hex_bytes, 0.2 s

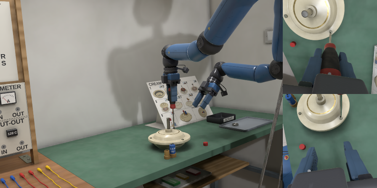R 269 272 1461, -59 74 -32, -47 0 88, 50. L 136 227 1436, 0 100 0, -31 0 95, 30. Base. Camera 438, -1 14 99, 100 6 0

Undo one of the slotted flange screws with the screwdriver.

80080080080080080077C7F68027F280A7F6257FFF800800800
